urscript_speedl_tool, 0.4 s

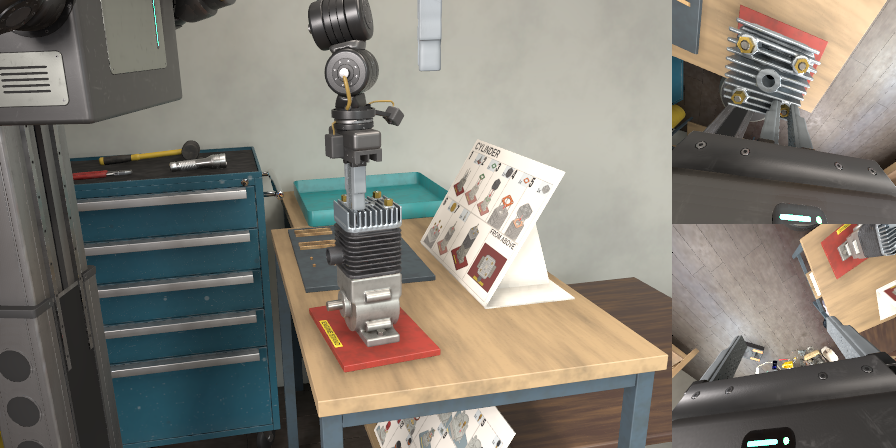R 98 21 679, 0 100 0, 12 0 99, 110. L 23 256 983, 0 100 0, 37 0 -93, 12. Base. Camera 518, -1 29 96, 100 4 0

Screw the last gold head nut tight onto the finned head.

speedl(in_tool([0.000, 0.000, 0.000, 0.00, 0.00, 0.00]), a=5) # right
rq_move(0) # right
speedl(in_tool([0.000, 0.000, 0.000, -0.01, 0.01, 1.87]), a=5) # left
rq_move(236) # left
set_base([0.000, 0.000, 0.000])
